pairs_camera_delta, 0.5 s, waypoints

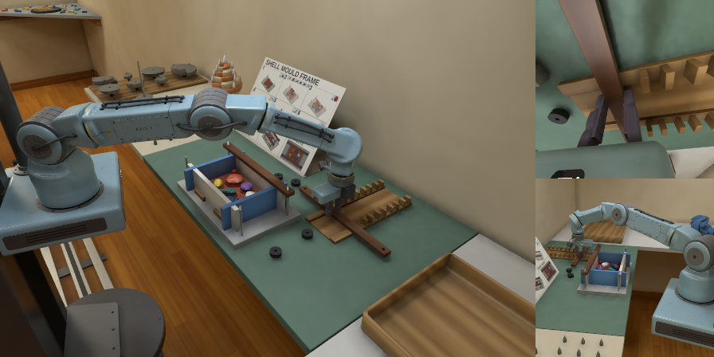R 188 81 1032, 0 83 56, 83 -30 46, 23. Base. Camera 657, 0 -84 -55

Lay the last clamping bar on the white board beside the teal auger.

position x=-78 y=-91 z=-44 rotation rx=-0.5 ry=-0.4 rz=-0.3 grip=-23 | base forward=+0 left=+0 turn_left=+0.0
